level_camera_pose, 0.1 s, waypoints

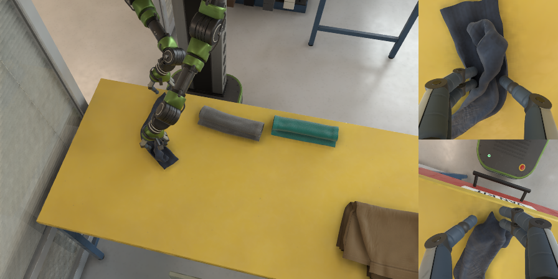R -262 1500 1064, -3 100 0, 99 3 15, 36, tips 0 -27 146, 12 26 147, -12 26 147. L -277 1497 782, -7 100 3, -92 -5 -38, 36, tips 0 27 146, 12 -26 147, -12 -26 147. Base. Camera 2328, -3 88 47, 100 3 0
R435875516497600500599503515036t500500500i500500500m500500500 L431874446493600503408495462036t500500500i500500500m500500500 B500500500

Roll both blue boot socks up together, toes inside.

R435872517497600499599503516036t500499500 L431871446493600503408495462036t500501499
